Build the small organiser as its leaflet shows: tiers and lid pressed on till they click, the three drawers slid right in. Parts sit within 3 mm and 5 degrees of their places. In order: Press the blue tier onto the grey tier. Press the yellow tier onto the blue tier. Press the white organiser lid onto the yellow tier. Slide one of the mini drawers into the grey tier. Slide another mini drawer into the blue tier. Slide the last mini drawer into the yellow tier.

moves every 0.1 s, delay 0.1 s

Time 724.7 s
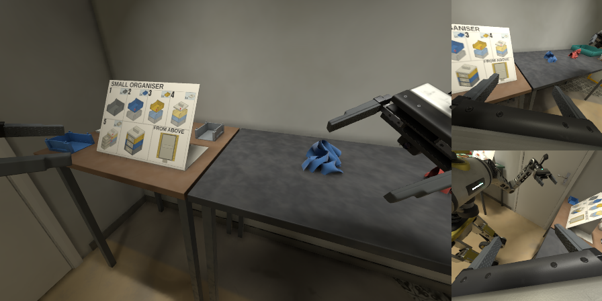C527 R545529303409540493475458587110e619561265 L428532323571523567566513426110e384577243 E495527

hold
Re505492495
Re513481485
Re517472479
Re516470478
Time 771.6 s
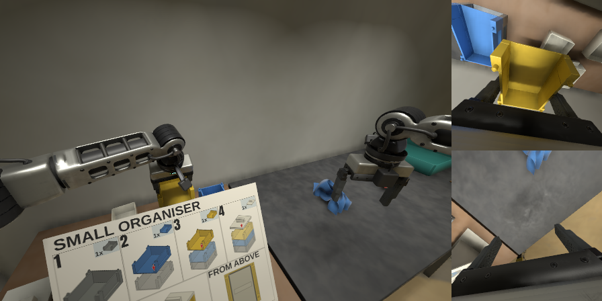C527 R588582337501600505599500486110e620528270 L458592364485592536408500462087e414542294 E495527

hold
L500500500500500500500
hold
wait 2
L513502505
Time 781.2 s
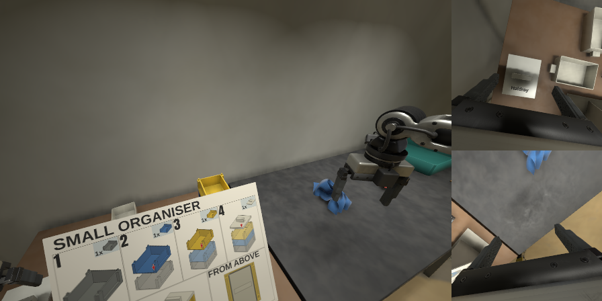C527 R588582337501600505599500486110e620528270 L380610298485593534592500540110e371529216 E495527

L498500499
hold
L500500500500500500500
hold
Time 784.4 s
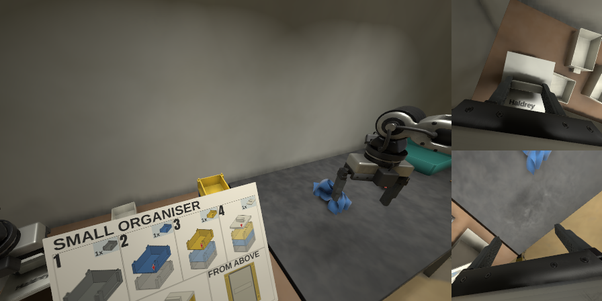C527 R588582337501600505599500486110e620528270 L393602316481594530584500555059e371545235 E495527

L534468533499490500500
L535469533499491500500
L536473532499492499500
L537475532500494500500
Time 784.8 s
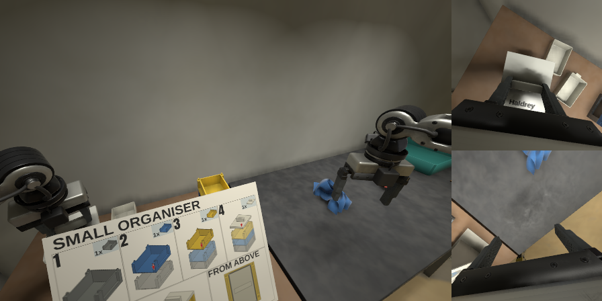C527 R588582337501600505599500486110e620528270 L408588330478594525575500566059e378550258 E495527

L540477533500497500500
L542480533500500500500
L544485533501503500500e533490541
L547491532501507500500e532486535
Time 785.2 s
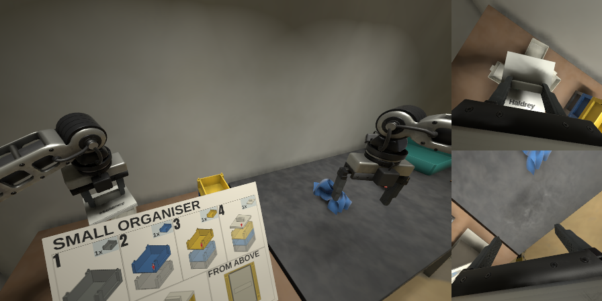C527 R588582337501600505599500486110e620528270 L426580344478594525575500566059e392548278 E495527

L549496530502512501500e532489530
L550501529502515501500
L550505529502517501500
L546506525502517500500
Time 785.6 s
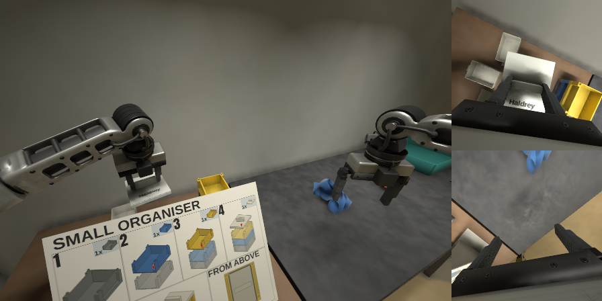C527 R588582337501600505599500486110e620528270 L447580357482594530587501550059e407545291 E495527

L537505520502514500500
L525504514502509500500
L513502507501505500500
L505501502
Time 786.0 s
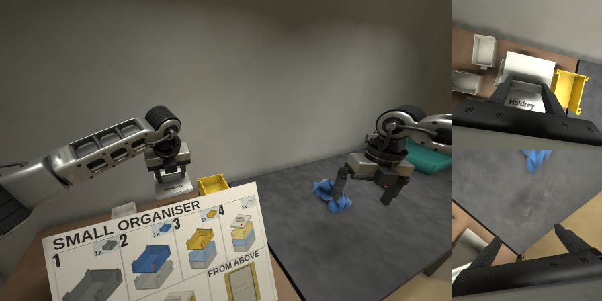C527 R588582337501600505599500486110e620528270 L459581363486593534593500537059e415545295 E495527

hold
hold
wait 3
L513502506
L528504511
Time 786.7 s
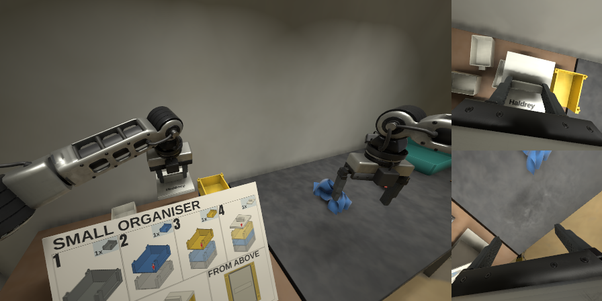C527 R588582337501600505599500486110e620528270 L459582363487593535593500537059e418545296 E495527

L542506516
L548506518
L549506519
L546507518
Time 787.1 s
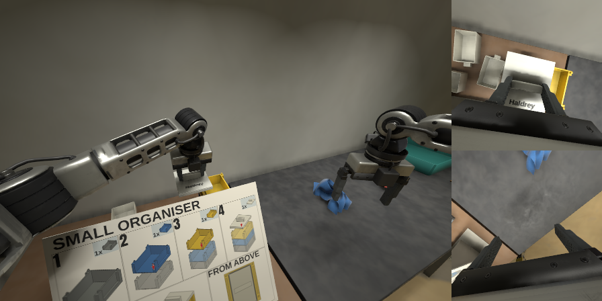C527 R588582337501600505599500486110e620528270 L477584370486593534593500537059e438543300 E495527

L535509513
L522510508
L509512504
L503514502
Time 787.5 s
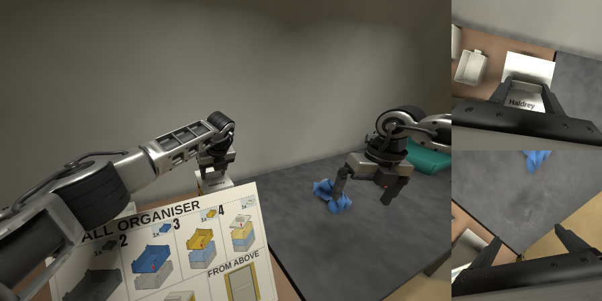C527 R588582337501600505599500486110e620528270 L490588375486593534593500536059e452543300 E495527

L501513501
L500509500
L500507500
L500509500
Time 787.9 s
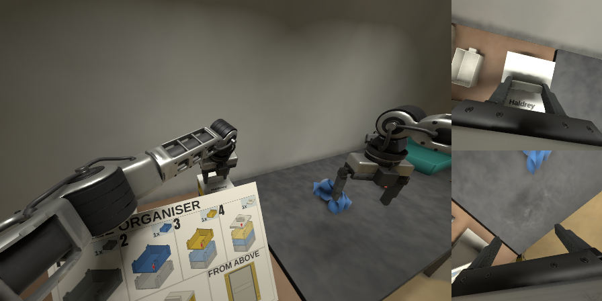C527 R588582338501600505599500486110e620528270 L491593375486593534593500536059e453545300 E495527

L500507500
L500511500
L500514500
L501516500
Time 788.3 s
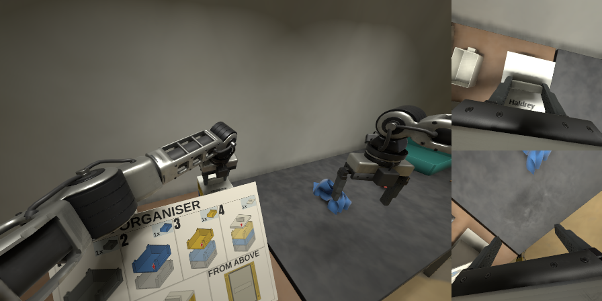C527 R588582338501600505599500486110e620528271 L491594376486593535593500536059e453546300 E495527

L501518500
L501519500
hold
hold
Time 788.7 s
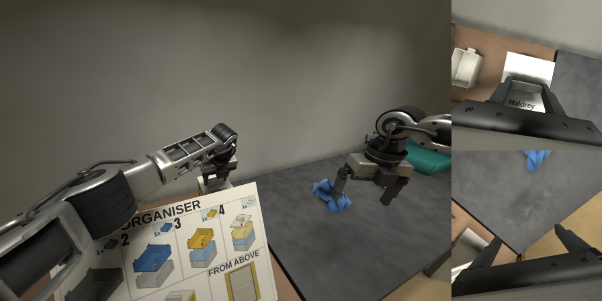C527 R588582338501600505599500486110e620528271 L491594376486592536593500537059e453546301 E495527

L500513500
L501506500
L501500500
L501495500
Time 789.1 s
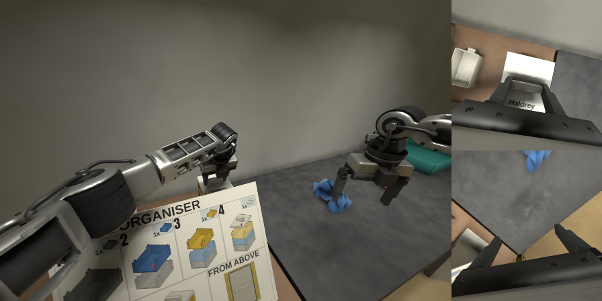C527 R588582337501600505599500486110e620528270 L491594375486592536593500537059e453545300 E495527

L501493499
L500492499
L499494500
hold
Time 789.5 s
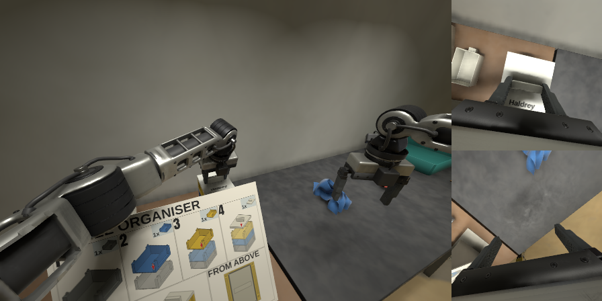C527 R588581337501600505599500486110e620528270 L491592375487593534593500536059e453544300 E495527

hold
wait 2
L492489494499503499500
L482479487498506499500
L469473481497509499500
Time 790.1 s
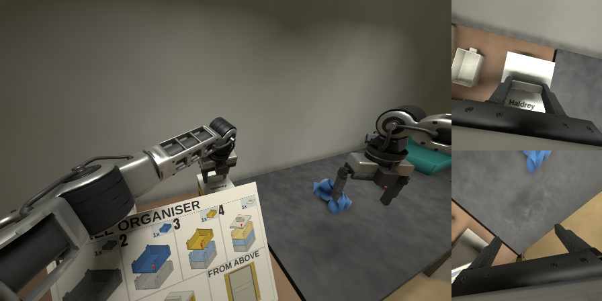C527 R588582337501600505599500486110e620528270 L488589373488593534594500534059e445543300 E495527

L462472477497512499500
L456475475498514500500
L453480474499516500500
L452484474500517500500
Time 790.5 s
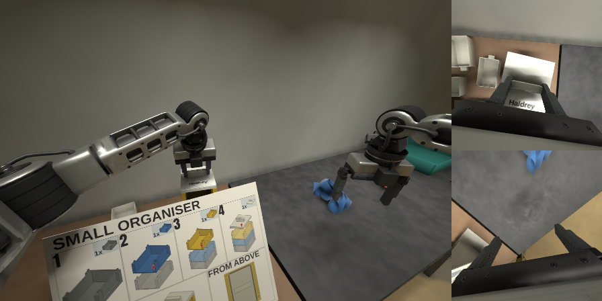C527 R588582337501600505599500486110e620528270 L472578364495594533599500516059e420542297 E495527

L451486474501518500500
L451488474501518500500
L451489473501518500500
L451489473501518500500
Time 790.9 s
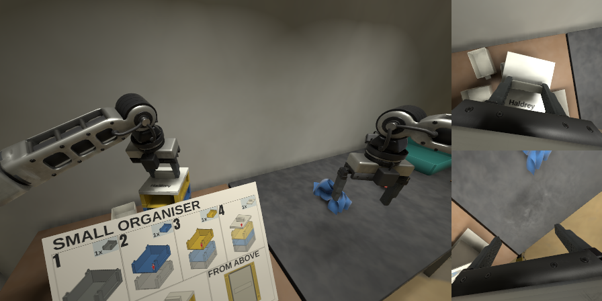C527 R588582337501600505599500486110e620528270 L451573353504594534599500490059e397543284 E495527

L451489473501518500500
L452491472501518500500
L453493469501517500500
L455495467501516499500
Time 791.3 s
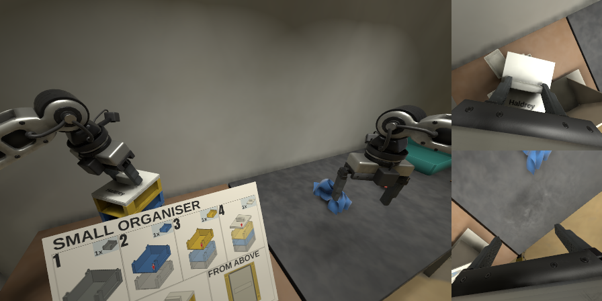C527 R588582337501600505599500486110e620528270 L431569341513593534593500464059e381542266 E495527

L457497464501515499500
L460500461501514500500
L463503457500512500500
L469508454500509500500
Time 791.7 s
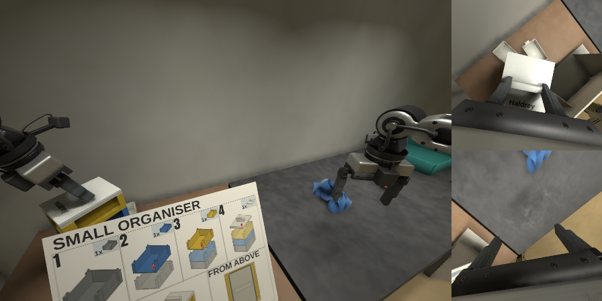C527 R588582337501600505599500486110e620528270 L413569325521592532583500445059e372540243 E495527

L475512452500507500500
L482517450
L488520448
L492522448
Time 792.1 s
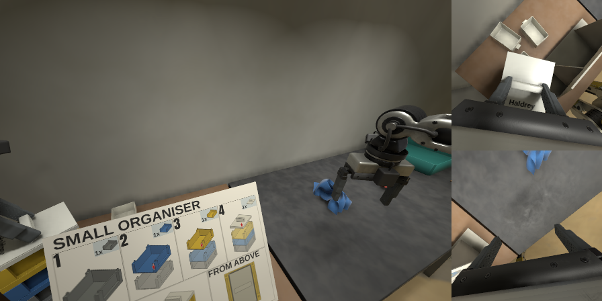C527 R588582337501600505599500486110e620528270 L403575305524592530578500438059e371531216 E495527

L493522449499499501500
L494522454e518482453
L495522460498499500500e517487464
L497522475
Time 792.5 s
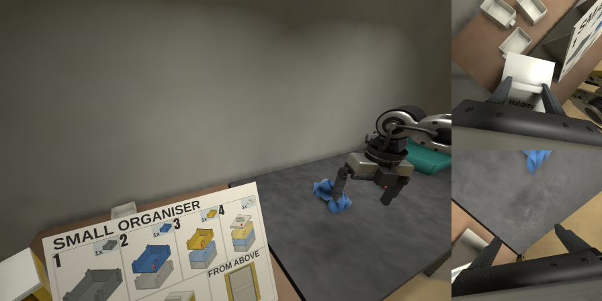C527 R588582337501600505599500486110e620528270 L400585284523592530579500439059e378523195 E495527

L499522488499499500500
L499518497
L499512499
L500506500
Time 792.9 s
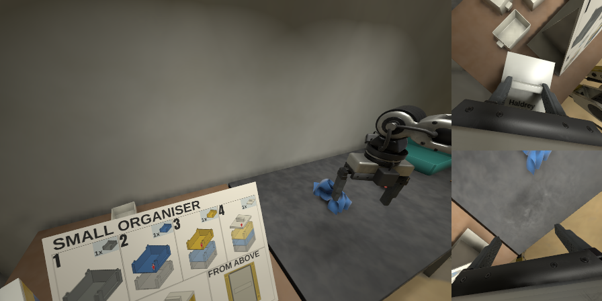C527 R588582337501600505599500486110e620528270 L399593279523593530580500440059e379521194 E495527

hold
hold
L500503501499500500526
hold
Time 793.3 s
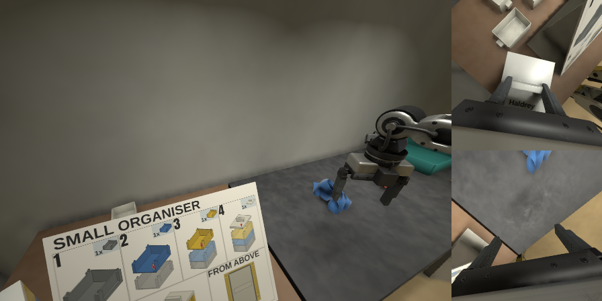C527 R588582337501600505599500486110e620528270 L399594279523593530580500440060e378521195 E495527

hold
hold
L500498499
L498486498500500500500
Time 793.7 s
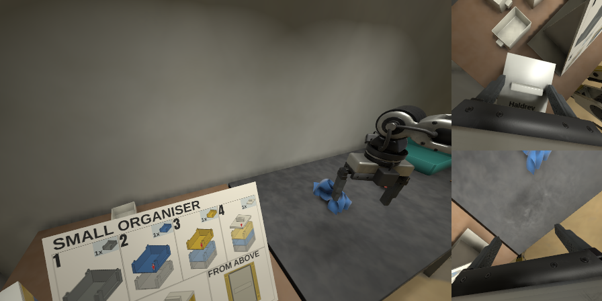C527 R588582337501600505599500486110e620528270 L399594279523593529580500440085e378521195 E495527

L497472496
L496462497500501500500
L497459503500502500500
L502469522499506501500
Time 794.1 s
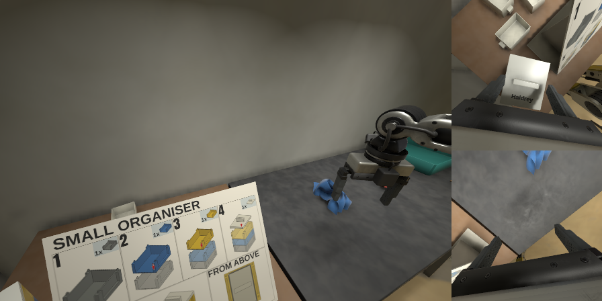C527 R588582337501600505599500486110e620528270 L398582278523593529579500439085e381520191 E495527

L508482541498511501500
L511493552498513501500
L511500554498513501500
L509511552499513502500
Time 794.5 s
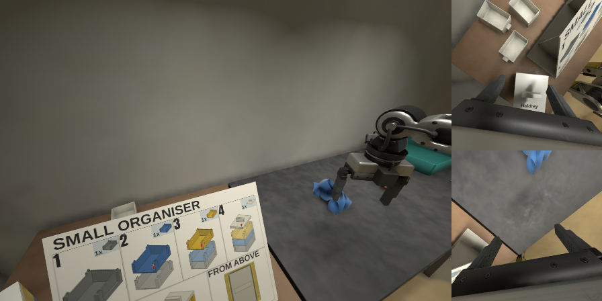C527 R588582337501600505599500486110e620528270 L401575295525594523569500427085e371530216 E495527

L506523548500514502500
L501537538500514501500
L497547528500513501500
L495552521500512501500e504516521
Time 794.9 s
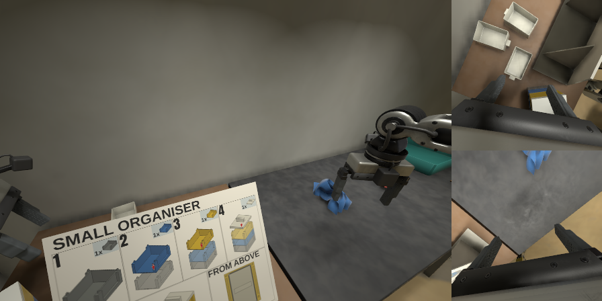C527 R588582337501600505599500486110e620528270 L403586314528594516553499415085e371543236 E495527

L494552516501510500500
L494544512501508500500
L495535508501506501500
L496521505501504501500
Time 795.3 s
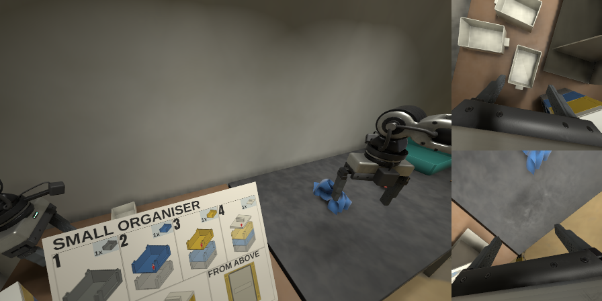C527 R588582337501600505599500486110e620528270 L401606321530594512540499408085e373549243 E495527

L498509502
L499503500
hold
hold
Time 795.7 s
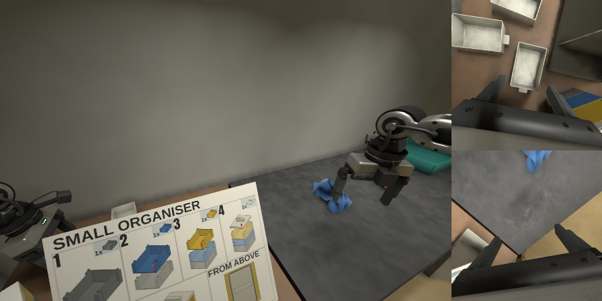C527 R588582337501600505599500486110e620528270 L401610322530595512538500407085e373550244 E495527

hold
hold
L502512501500500500515
L504525502
L505531502
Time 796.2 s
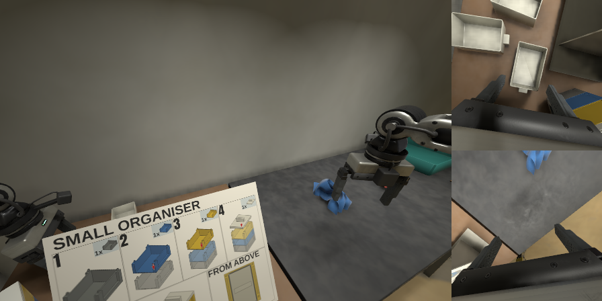C527 R588582337501600505599500486110e620528270 L401614322530595512538500407100e374552245 E495527

L504529502
L504526501
L504523501
L503515501
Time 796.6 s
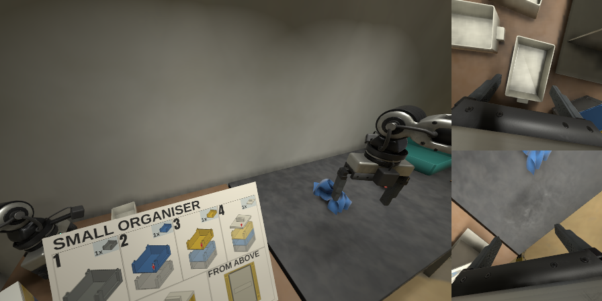C527 R588582337501600505599500486110e620528270 L403626322530595512538500407100e375556247 E495527

L501508501
hold
hold
hold
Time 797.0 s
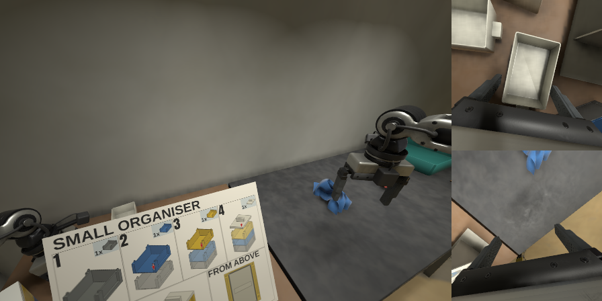C527 R588582337501600505599500486110e620528270 L404629323530595512538500407100e376557247 E495527

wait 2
L500500500500500500460
L500500500500500500460
L500500500500500500460
L500500500500500500490
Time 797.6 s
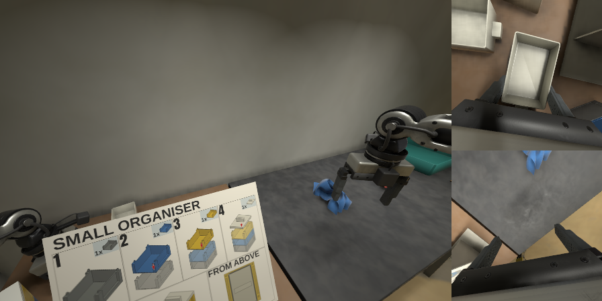C527 R588582337501600505599500486110e620528270 L404629323530595512538500407077e376557247 E495527

L500492500500500500490
L500478500500500500490
L497464499500498500500
L492456497500496500500
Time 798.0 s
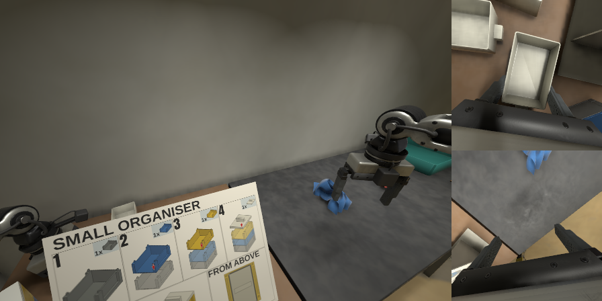C527 R588582337501600505599500486110e620528270 L404623323530595512538500408077e374554246 E495527

L485452495500492500500
L479451493500489500500
L475451489499487500500
L475452485499486500500
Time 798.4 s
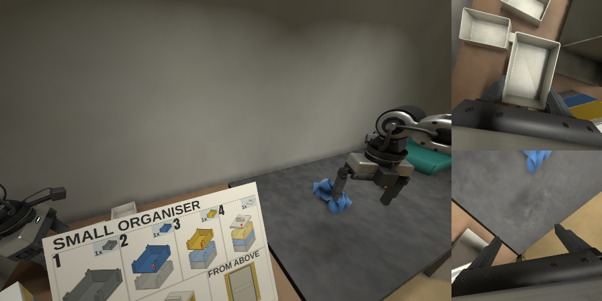C527 R588582337501600505599500486110e620528270 L396602320528595517550501413077e371545238 E495527

L475455478500486500500
L477460470499486500500
L479465462499487501500
L481470457499488501500
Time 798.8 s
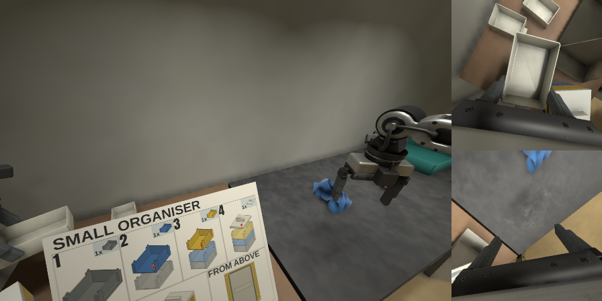C527 R588582337501600505599500486110e620528270 L386584309523595521567500426077e370535223 E495527

L483474453498489501500e508473452
L485478450498489501500e513476451
L486482448498490501500
L487484447498490501500
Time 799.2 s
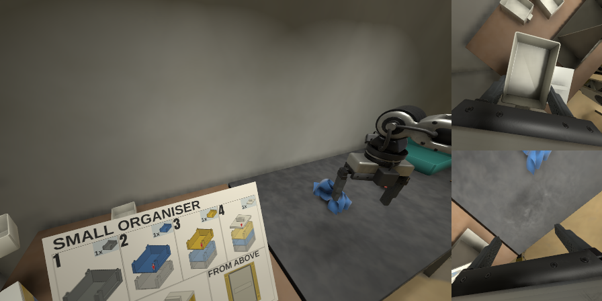C527 R588582337501600505599500486110e620528270 L379573289517596523579501438077e375523201 E495527

L487489446498491501500
L487495445498492501500
L488505446498493500500e530495459
L490516449499495500500e530501463
